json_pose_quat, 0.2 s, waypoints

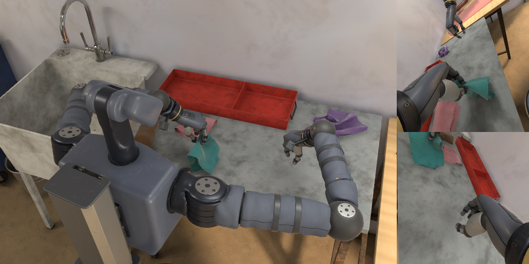R 498 -318 98, -1 -1 -100, 58 81 -1, 12, tips 15 28 124, 15 66 125, 7 44 74, -10 40 66, -21 39 60. L 420 1 108, 4 -9 -100, -46 88 -10, 0, tips 15 -42 123, 16 -57 124, 7 -45 63, -10 -43 56, -22 -42 51. Base. Camera -476 -555 1141, 62 38 -68, 48 -88 -6
{"right": {"position": [0.498, -0.318, 0.098], "rotation": [0.005, -0.305, -0.952, 0.005], "gripper": 0.012, "thumb": [0.015, 0.028, 0.124], "index": [0.015, 0.066, 0.125], "middle": [0.007, 0.044, 0.074], "ring": [-0.010, 0.040, 0.066], "little": [-0.021, 0.039, 0.060]}, "left": {"position": [0.420, 0.001, 0.108], "rotation": [0.010, -0.237, 0.970, -0.049], "gripper": 0.000, "thumb": [0.015, -0.042, 0.123], "index": [0.016, -0.057, 0.124], "middle": [0.007, -0.045, 0.063], "ring": [-0.010, -0.043, 0.056], "little": [-0.022, -0.042, 0.051]}, "base": [0.000, 0.000, 0.000]}

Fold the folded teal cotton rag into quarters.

{"right": {"thumb": [0.015, 0.027, 0.124], "index": [0.015, 0.065, 0.125], "middle": [0.006, 0.043, 0.073]}, "left": {"position": [0.419, 0.017, 0.101], "rotation": [0.015, -0.233, 0.971, -0.059], "thumb": [0.017, -0.059, 0.116], "index": [0.019, -0.038, 0.116], "little": [-0.021, -0.042, 0.051]}}
